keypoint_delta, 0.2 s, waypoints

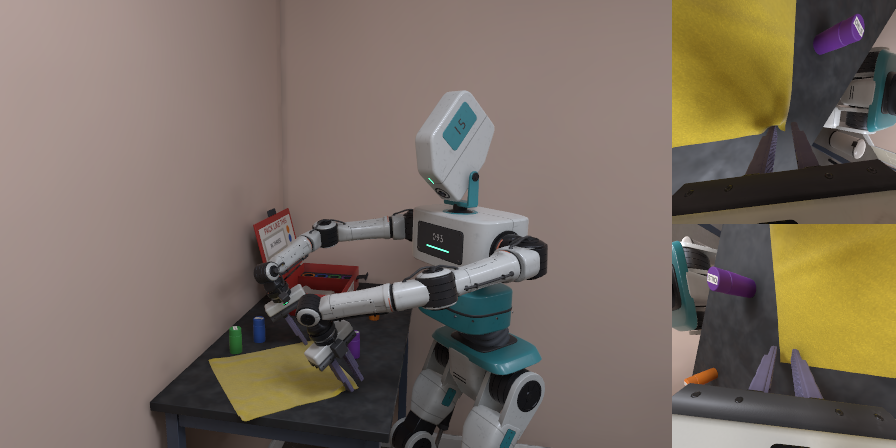R -82 644 1446, 48 86 15, -85 50 -17, 27. L 48 643 1171, 42 86 28, 67 -50 54, 27. Base. Camera 669, 0 19 98, 100 0 0

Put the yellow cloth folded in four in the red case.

R502493501504498501496502499 L502493501503498502497502497 B500500500
